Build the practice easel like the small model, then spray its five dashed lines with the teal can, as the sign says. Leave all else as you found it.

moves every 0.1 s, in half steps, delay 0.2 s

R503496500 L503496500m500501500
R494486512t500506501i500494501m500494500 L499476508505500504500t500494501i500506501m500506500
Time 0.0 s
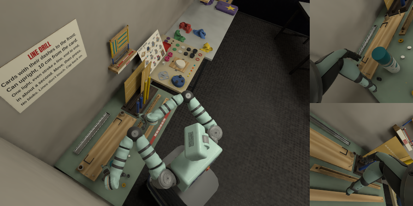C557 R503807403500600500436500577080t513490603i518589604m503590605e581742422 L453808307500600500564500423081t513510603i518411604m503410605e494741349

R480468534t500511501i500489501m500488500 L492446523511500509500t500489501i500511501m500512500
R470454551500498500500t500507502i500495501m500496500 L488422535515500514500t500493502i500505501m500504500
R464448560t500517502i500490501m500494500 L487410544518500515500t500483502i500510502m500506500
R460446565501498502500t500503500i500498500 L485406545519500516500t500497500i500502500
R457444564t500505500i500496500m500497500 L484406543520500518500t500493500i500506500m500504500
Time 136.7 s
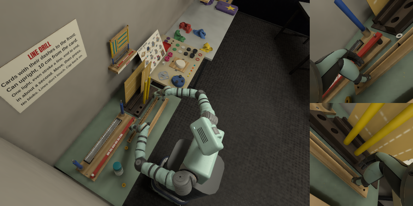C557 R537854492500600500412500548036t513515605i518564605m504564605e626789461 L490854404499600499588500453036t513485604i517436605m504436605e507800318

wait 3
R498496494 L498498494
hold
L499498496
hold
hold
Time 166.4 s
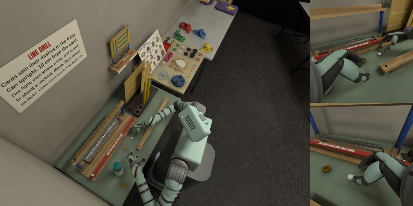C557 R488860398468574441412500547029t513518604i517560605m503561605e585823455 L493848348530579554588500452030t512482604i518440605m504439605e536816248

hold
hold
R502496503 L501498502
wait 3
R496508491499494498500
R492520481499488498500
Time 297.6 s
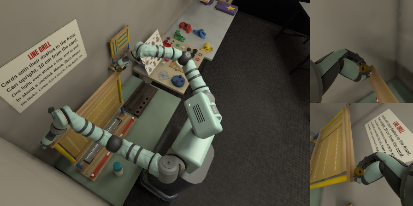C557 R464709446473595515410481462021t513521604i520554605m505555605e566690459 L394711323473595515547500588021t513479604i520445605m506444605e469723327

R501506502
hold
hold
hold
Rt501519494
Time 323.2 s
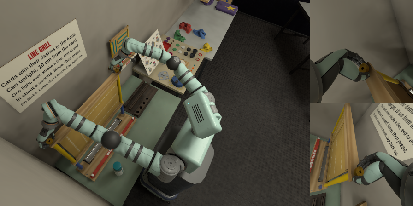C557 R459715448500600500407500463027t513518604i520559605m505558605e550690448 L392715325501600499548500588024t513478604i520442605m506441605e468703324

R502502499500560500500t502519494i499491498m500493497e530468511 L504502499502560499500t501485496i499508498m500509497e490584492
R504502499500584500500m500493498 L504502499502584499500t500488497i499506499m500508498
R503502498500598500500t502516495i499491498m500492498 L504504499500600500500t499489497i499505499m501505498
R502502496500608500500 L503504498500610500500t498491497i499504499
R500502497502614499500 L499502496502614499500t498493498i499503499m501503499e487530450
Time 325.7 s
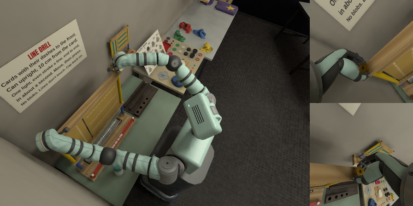C557 R459715448501600500452500588026t514520605i520558605m505559605e544672429 L392716324501600500594499465026t513479605i521441605m506441605e463722311

R506496501498384501500t499495500m500503500 L505496504498386501500
R500496500498388501500t499504500i500496500m500496501 L502498499497390500500t500497500i499504500m500505500
R499496498498398501500t500506500i500496500m500496501 L499498496499400498500m500505500
R499496496498408501500 L501498494500410500500
R503498493498436501500t500501500e467530484 L504498495498438501500i500502500
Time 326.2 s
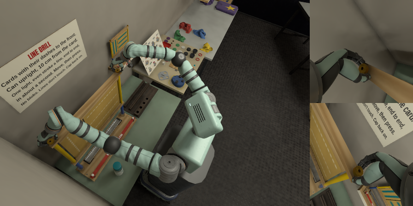C557 R460715449501600500400501500031t513518605i520561605m505561605e555683449 L393715326501600501576499565031t513482605i520439606m506439605e467719323

R505500494498474501500t501508498i499497499m500497498 L507498495498476501500t500491498i500504499m500504499
Rt501514496i499494499m500493498 Lt501485496i499507498m499507498
Rt501518494i499492498m500492497 Lt501485496
R504498499500530500500 L504500499500528500500t501487497m499507498e494536495
R503500500500568500500t501517495i499491498m500491497 L503502500500568500500t501489497m500507498
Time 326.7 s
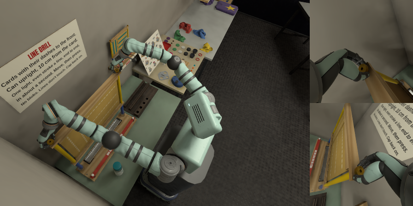C557 R459716448500600500407500463023t513523604i520558605m505559605e550690448 L392715325500600500548500588022t513477604i520444605m505441605e468705325

R503502500500592500500m500490497 L504502499500594500500t500491497i500504499m500506498
R503502498500606500500 L505502497500606500500t499492498i500503500m501504499e489570459
R502502496502612499500t502515495 L502502496500612500500t498492498i500502500
R499502498502614499500 L499502496500616500500t498492498
R497502502502616499500t502514496i499494499m499492498e442464411 L498502497502616499500t497493498m500503499
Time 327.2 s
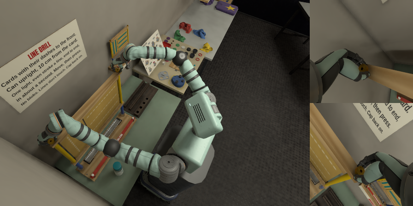C557 R460716448500600499411501546021t512524604i520557605m506558605e554676444 L393716326500600500598500522021t515478604i520444605m505443605e465724318

R499502506502616499500m499493498 L497502500502616499500t497494499m500502500
R501498504502598499500t501509498i500497499m500496499 L500500500500598500500t498497500i500501500m500501500
R504496502502552499500t500502500i500499500m501500500 L502496499501552502500t500499500i500501500
R507494503502498499500t499500500i500501500m501501500 L503492500500498500500t500501500i500499500m500499500
R508494504502440499500t500499500i500502500m500502500 L507490503500440500500t500501500m500498500
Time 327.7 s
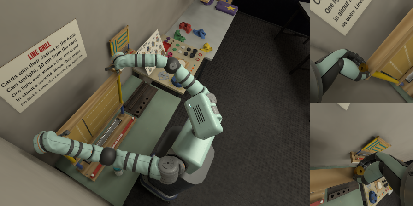C557 R459716448500600499479501598023t513522604i520557605m506558605e540674424 L392716325500600500579500439023t515478605i520443606m505442605e463721310

R510496503500400500500t499499500i500502500m500502500 L510492503500402500500t500502500i500498500m500497500
R511496502498386501500t499498500i500503500m500503500e561514587 L510494503500388500500t500502500i500498500m500497500
R507496500498384501500t499495500i500505500m500504500e547538577 L506496501500386500500t499505500i500494500m500495500
R500496497498382501500t500494500 L502498499500386500500m500496500
R498496497500388503500t500503500i500496500m499495500 L499498496497390500500t498496500i500503500m500505500
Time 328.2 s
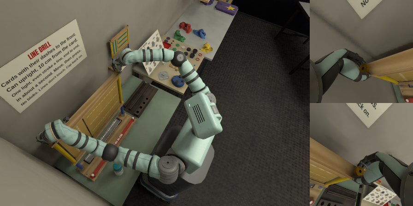C557 R460716448501600500419501559028t513519604i520560605m506561605e552672439 L393715325501600501600499508028t515481605i520441606m506439605e465724316

R499496498500398503500i500496500m499495500 L498498497497400500500t499493499i499505499m500504499
R502496499498408501500 L500498497498408501500t499498500i500502500m500501500
R503498498498438501500t500502500m500499500 L505498497498438501500t500499500i500503500m500503500
R505498497500474503500t501507498i499497499m500497499 L508496497498476501500t500494499i500503500m500503500
Rt501514496i499493499m500494498 Lt501487496i499507498m500507498
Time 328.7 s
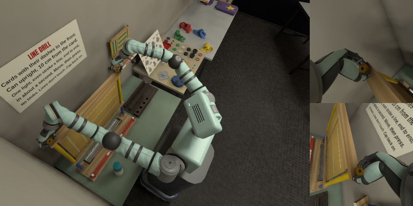C557 R459715449501600500405501469026t513520605i520559605m505558605e552688449 L392715325500600500552500585027t513480604i520441605m506439605e468709325

R507498495i499494499 L507498495t501481495i499509498m499508497
R505500497500530500500t501512497i499493499m500494498 L506500498502530499500t501486496i499507498e493540493
R502500499499570498500e531462505 L504502499502568499500
R502502499499592498500t502512497i499492498m500493498 L504504499500594500500t500489497i499505499m500507498
R503502498500604500500t502514496 L503502498500606500500t500490498m501506499
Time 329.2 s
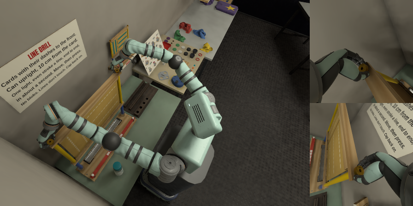C557 R459716448500600500402500479022t512523604i520558605m505557605e552689450 L392716325500600501561499579021t513476604i520444605m505442605e467709325

R500502497502612499500t502515496i499492498 L500502497500612500500t499491498i499504499m501505499
R499502498502614499500 L499502498500616500500t499492498m500504499e486524449
R497502500502616499500t502514496i499493498 L499504498502616499500t498494498i499502499m500503499
R498502501502616499500t502513497m500495499 L499502498502616499500t498496499m500502499
R501500502502598499500t502508498i499496499m500497499 L500500500502598499500t499497500i500501500m500501500
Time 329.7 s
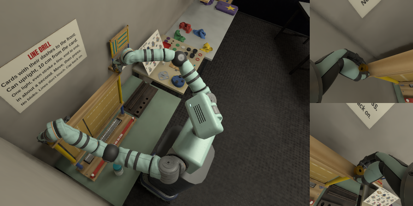C557 R460716448500600499431501572021t512523604i520557605m505556604e552673440 L393716325500600499599500489021t514477604i520444605m505442605e465725315

R501496502502552499500t500502500i500499500m500499500 L500496500503554500500t500499500i500501500m500501500
R504494502502496499500t500499500i500501500m500501500e497496492 L503492500501498502500t500501500i500499500m500499500
R508496504502440499500t500499500i500502500m500502500e541478545 L507492503500440500500i500499500m500498500
R510496503500402500500t500499500i500503500m500503500e562492581 L510492503499400498500t500502500i500498500m500498500
R510496500498386501500t500498500i500503500m500504500e560516590 L511492505500388500500t500502500i500498500m500497500
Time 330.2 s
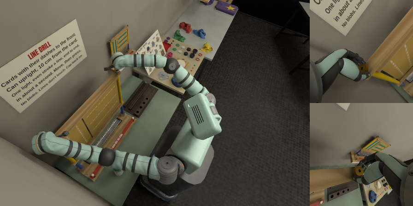C557 R458716448501600500468500595024t512521604i521558605m505557605e541673425 L392716325500600500585500447024t514479604i520443605m505441605e463721310

R507496500498382501500t500495500i500505500m500505500e546542583 L507496503500386500500t500506500i500494500m500494500
R502496499498382501500t500494500 L502498499500384500500m500495500
R499496498498388501500t501503500i499496500m500496500 L498500497498390501500t499497500i500503500m500505500
R499498498500400503500t501506500i500496500m500496500 L498500497497400500500i500504500m500505500
R500498497500408503500t501506500 L499498496499410498500
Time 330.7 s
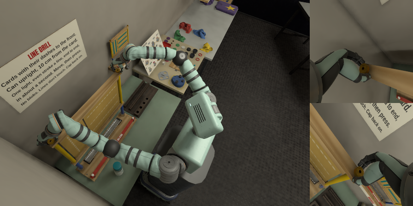C557 R460715448501600500402501519035t512516604i520564605m505562605e555678446 L393715325500600501587499549036t514484604i520437605m505435605e466722320

R505498497498436501500t500501500i500498500 L505496497498438501500t500499500i500500501
Rt500505499m500498500 Lt500494499i500503500m500503499
R507496495500496500500t501512497i499495499m500495499 L508496494500496500500t501487497i499506499m500507498
R505498497 L508498497t501481494i499510497m500509497
R503500498500528500500t501509498 L506500498500528500500t501485496i499507498
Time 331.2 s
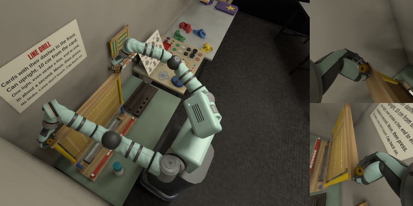C557 R459716449500600500407500463024t513521604i520559605m505558605e550690449 L392715325500600500548500588024t513478604i520442606m505441605e468705325

R502502499502568499500t501509497i499495499m500495498e531462505 L504502499501568502500t501487496m500508498
R503502500502594499500t501510497i499494499 L504504499501594502500t500489497i499505499e488592472
R503502498500606500500t502512497m500494498 L503504498500608500500t500490497m500506498
R502502496500612500500t502514496i499493498 L500504497499614498500t499491498i500504499m500505499
R498502497502614499500t502515496m499494498 L498504497500616500500t499492498i500503499m500504499
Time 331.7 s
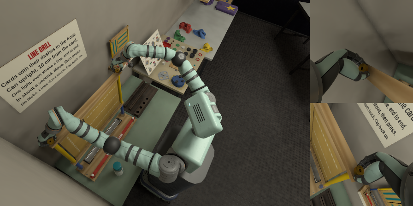C557 R460716449501600499404501526022t512523604i520558605m506557604e556679447 L393716325500600501591500542021t514477604i520444605m505442605e466723320

R496502501502614499500t503516496i499491498m499492498 L498504497500616500500e487504453
R497500502502616499500t503516495 L497502500500616500500t498493498
R500500500503598500500 L500502500502598499500
R502500499503552500500t502515496m500494498 L501500502502552499500
R504500502502516499500t502513496i499492498 L504500502500516500500t498491498m500505499
